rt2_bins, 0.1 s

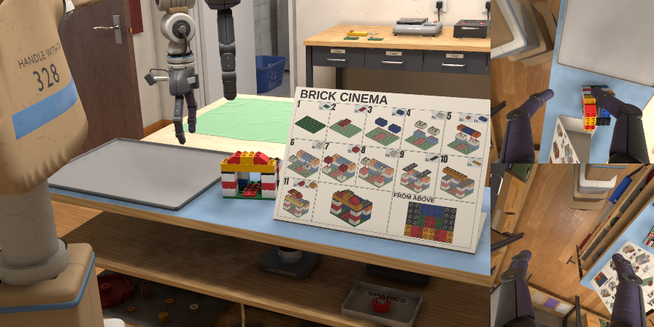R 375 -163 410, 0 0 -100, 0 100 0, 126, tips 0 -74 146, 0 74 147. L 282 332 177, 0 -1 -100, 26 97 -1, 60, tips 0 38 146, 0 -38 147. Base. Camera 361 -989 594, 3 93 -36, 100 -6 -5

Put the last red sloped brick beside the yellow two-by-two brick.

1 128 128 128 128 128 128 0 128 128 128 128 128 128 128 128 128 128 128 128 134 128 128 128 128 128 128 128 128 128
